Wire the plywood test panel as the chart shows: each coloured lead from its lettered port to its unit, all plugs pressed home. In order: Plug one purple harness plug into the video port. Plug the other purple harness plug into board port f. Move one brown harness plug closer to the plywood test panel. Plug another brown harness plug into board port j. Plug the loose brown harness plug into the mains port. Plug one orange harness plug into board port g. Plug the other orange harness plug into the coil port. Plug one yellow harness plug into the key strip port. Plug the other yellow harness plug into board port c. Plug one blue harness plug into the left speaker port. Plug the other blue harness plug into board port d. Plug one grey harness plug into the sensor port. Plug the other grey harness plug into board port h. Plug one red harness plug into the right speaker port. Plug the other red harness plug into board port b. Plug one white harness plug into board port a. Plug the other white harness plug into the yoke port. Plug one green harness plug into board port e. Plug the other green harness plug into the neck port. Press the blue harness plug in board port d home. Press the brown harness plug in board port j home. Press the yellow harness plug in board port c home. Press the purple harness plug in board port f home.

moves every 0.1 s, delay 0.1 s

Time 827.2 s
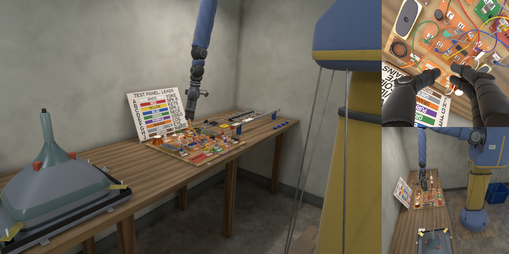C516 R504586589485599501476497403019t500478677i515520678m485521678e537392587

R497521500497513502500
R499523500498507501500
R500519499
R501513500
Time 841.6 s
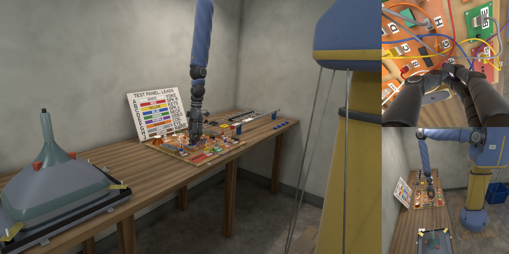C516 R508609557491599489541494409000t500495676i515507678m485502678e526416584

R500508500
hold
hold
R500506499
R500504499
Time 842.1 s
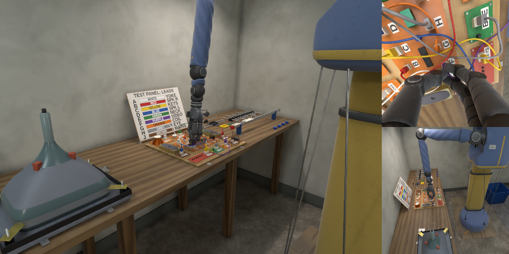C516 R508609557491599489541494409000t500495676i515507678m485502678e526416584

R500502499
R500500499t500525485
R500499499t500517490i500485492m500488493
R500498499t500500497i500499497m500504498
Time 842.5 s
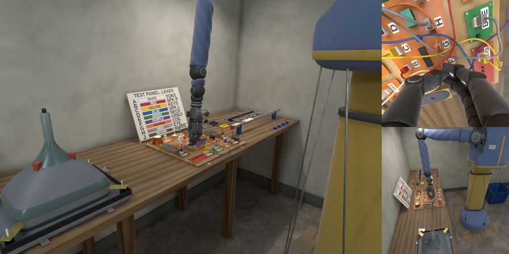C516 R508609557491599489541494409000t500495676i515507678m485502678e526416584

R500498499t500488500i500510499m500514500
R501497500t500486501i500511500m500514501
Rt500485502i500512501
Rt500494501i500506501
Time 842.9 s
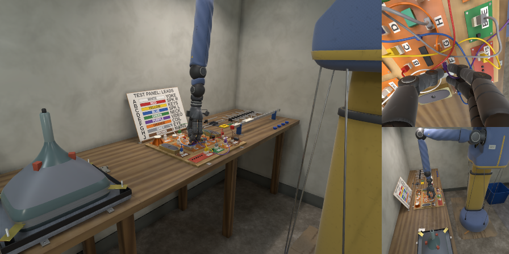C516 R508608557491599489541494409012t500481676i515517678m485516678e526415584

R501501499t500499500i500501500
Rt500502500i500499500
hold
R501500500
R501498500
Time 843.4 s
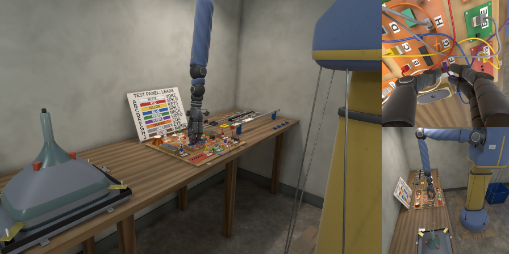C516 R508608557491599489541494409014t500481676i515518678m485517678e526415584

R501496500
R501491500
R501483500501499500500
R501474500
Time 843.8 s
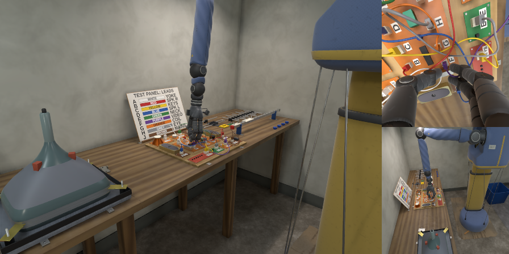C516 R508606557491599489541494409014t500481676i515518678m485517678e527411585

R501466499
R500464500
R501465499
R501472499
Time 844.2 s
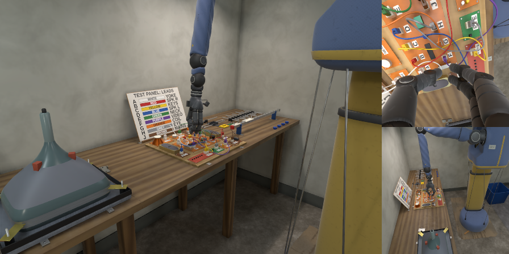C516 R508592557490599490541495409014t500481676i515518678m485517678e531397585

R500481500
R501490500
hold
hold
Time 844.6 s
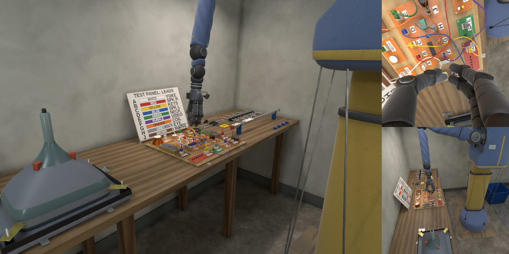C516 R508584557491599490541495409014t500481676i515518678m485517678e533392585

hold
R501500499
hold
R501500499
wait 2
R501496499
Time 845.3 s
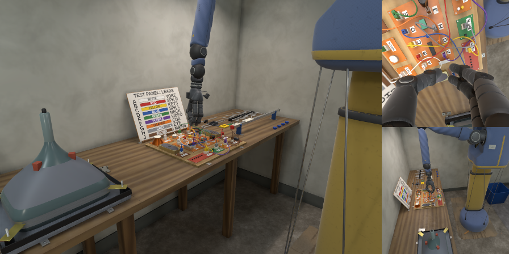C516 R508584557491599490541495409014t500481676i515518678m485517678e533392585

R503491498t500495500i500504500m500505500
R508486493499500500500t500487500i500513500m500513500
R516483486498500499500t500479500i500520500m500521500
R525482478497500497500t500482500i500519500m500519500
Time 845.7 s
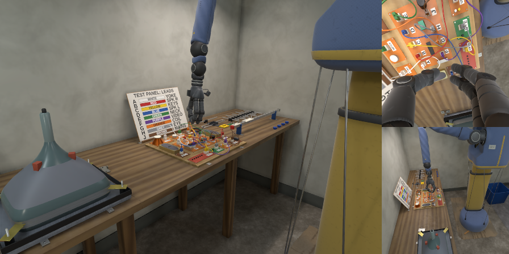C516 R510579554491599489541493409037t500469677i515529678m485529678e535387584

R533485470495499496500i500512500m500512500e507489501
R539489464494499495500e506494502
R543491461493499495500
R545493460493499495500
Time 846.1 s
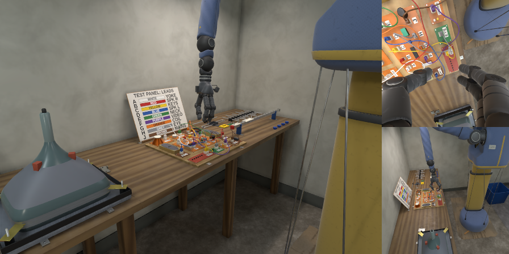C516 R525574540497598481541484410059t500458677i515540678m485540678e537384584

R544493460493498495500
R544493459493498494500
R544493460494499494500
R540494464494499495500
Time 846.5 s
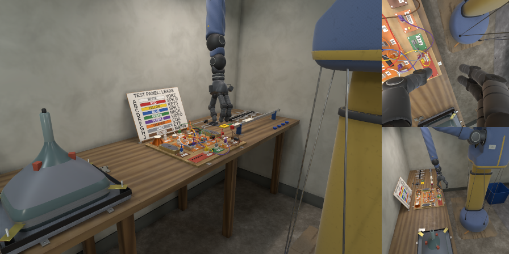C516 R543570523505596473542473413059t500458677i515540678m485540678e536385584

R533495469495499496500
R524496478496499497500
R516498486497500498500
R508499493
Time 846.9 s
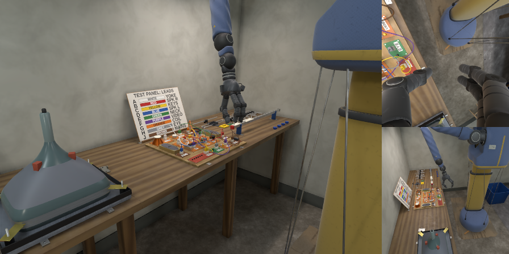C516 R553568513509594468541467415059t500458677i515540678m485540678e535388584

hold
hold
R501501500
hold
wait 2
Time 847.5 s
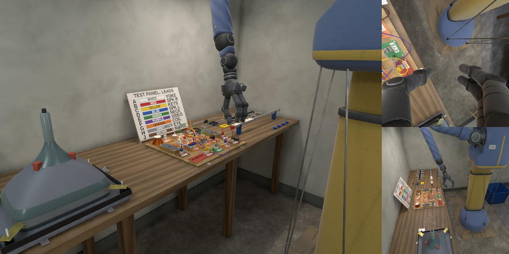C516 R554568512509594467541466415059t500458677i515540678m485540678e534388584

R502501500
hold
R501501500
hold
hold
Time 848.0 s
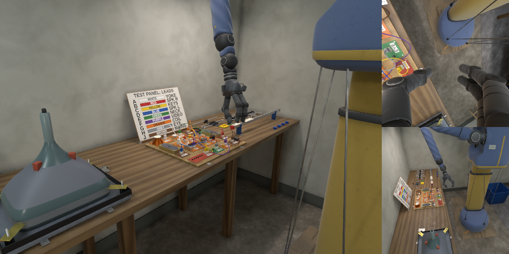C516 R555568512509594467541466415059t500458677i515540678m485540678e534388584

hold
hold
hold
hold
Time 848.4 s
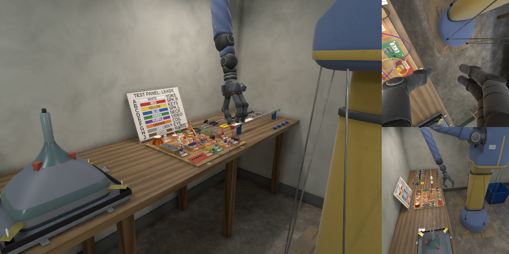C516 R554568512509594467541466415059t500458677i515540678m485540678e534388584

hold
hold
hold
hold
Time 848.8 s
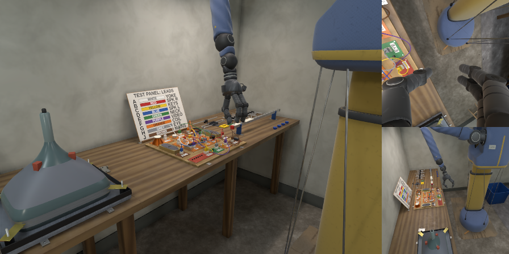C516 R554568512509594467541466415059t500458677i515540678m485540678e534388584

done
